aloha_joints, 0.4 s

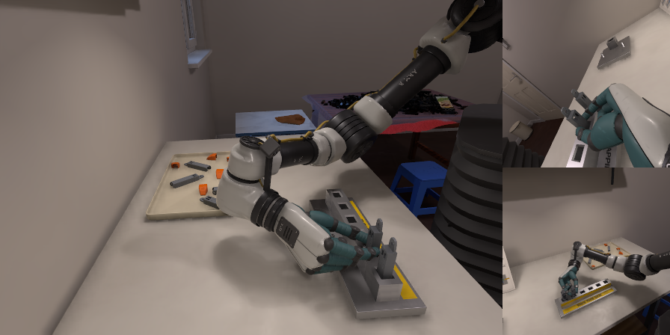R joints 34 33 71 108 -103 0, 466 -234 61, -59 75 -28, 79 61 -1, 5, tips 16 33 124, 16 61 125, 7 45 63, -10 43 56, -22 41 51. Torso joints 269. Base. Camera 839 -165 366, -72 -54 -44, -59 81 -4
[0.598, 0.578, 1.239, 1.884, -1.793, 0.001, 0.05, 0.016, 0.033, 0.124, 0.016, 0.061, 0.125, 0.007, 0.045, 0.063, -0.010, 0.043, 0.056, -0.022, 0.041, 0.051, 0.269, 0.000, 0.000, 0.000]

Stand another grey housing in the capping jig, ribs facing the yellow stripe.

[0.597, 0.577, 1.239, 1.881, -1.793, -0.001, 0.10, 0.016, 0.029, 0.124, 0.015, 0.064, 0.125, 0.007, 0.045, 0.063, -0.010, 0.042, 0.056, -0.021, 0.041, 0.051, 0.269, 0.000, 0.000, 0.000]
